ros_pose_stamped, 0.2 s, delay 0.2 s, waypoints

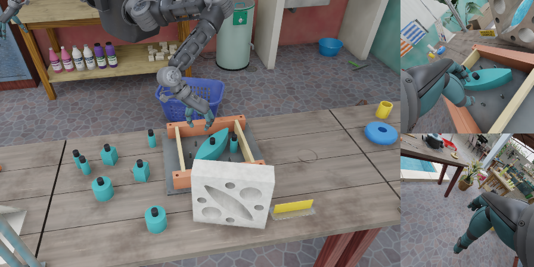R 389 -514 1063, 0 0 -100, 100 0 0, 96, tips 15 -12 123, 21 106 124, 4 106 125, -13 107 122. L 157 679 980, -1 1 -100, 55 -84 -2, 41, tips 14 -19 124, 23 -75 125, 6 -75 125, -10 -40 66. Base. Camera 762 1329 1721, -51 -55 -66, -72 70 -2
right_pose: {position: {x: 0.3893, y: -0.5142, z: 1.0634}, orientation: {x: 0.707, y: 0.707, z: -0.001, w: 0.000}}
right_gripper: {position: 0.0960}
right_thumb: {thumb_x: 0.0149, thumb_y: -0.0121, thumb_z: 0.1231}
right_index: {index_x: 0.0211, index_y: 0.1057, index_z: 0.1242}
right_middle: {middle_x: 0.0039, middle_y: 0.1063, middle_z: 0.1253}
right_ring: {ring_x: -0.0126, ring_y: 0.1067, ring_z: 0.1216}
left_pose: {position: {x: 0.1573, y: 0.6794, z: 0.9800}, orientation: {x: -0.958, y: -0.285, z: 0.004, w: 0.007}}
left_gripper: {position: 0.0410}
left_thumb: {thumb_x: 0.0144, thumb_y: -0.0187, thumb_z: 0.1241}
left_index: {index_x: 0.0233, index_y: -0.0746, index_z: 0.1252}
left_middle: {middle_x: 0.0058, middle_y: -0.0749, middle_z: 0.1253}
left_ring: {ring_x: -0.0101, ring_y: -0.0399, ring_z: 0.0661}
base: {forward: 0.0000, left: 0.0000, turn_left: 0.000}

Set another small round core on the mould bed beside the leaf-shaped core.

right_pose: {position: {x: 0.3895, y: -0.5141, z: 1.0634}, orientation: {x: 0.707, y: 0.707, z: 0.000, w: 0.000}}
right_thumb: {thumb_x: 0.0149, thumb_y: -0.0120, thumb_z: 0.1231}
left_pose: {position: {x: 0.1901, y: 0.6378, z: 0.9775}, orientation: {x: -0.973, y: -0.230, z: 0.002, w: 0.005}}
left_gripper: {position: 0.0411}
left_thumb: {thumb_x: 0.0146, thumb_y: -0.0195, thumb_z: 0.1241}
left_index: {index_x: 0.0233, index_y: -0.0751, index_z: 0.1252}
left_middle: {middle_x: 0.0058, middle_y: -0.0748, middle_z: 0.1253}
left_ring: {ring_x: -0.0101, ring_y: -0.0402, ring_z: 0.0657}
base: {forward: 0.0002, left: 0.0000, turn_left: 0.000}
